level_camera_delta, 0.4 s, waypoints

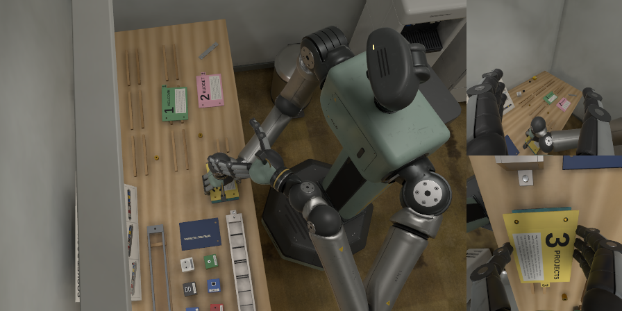R -51 1706 490, 1 100 -1, -98 0 -18, 99, tips 0 -61 145, 23 56 146, 0 55 147, -23 55 147. L -2 1135 435, -71 24 67, 68 -4 73, 126, tips 0 76 145, 23 -74 147, 0 -74 147, -23 -74 147. Base. Camera 1758, -1 94 33, 100 1 0

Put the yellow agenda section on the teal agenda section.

R502500499500502500485t500528500i500483500m500484500r500487500 L500500500500500500500 B500500500
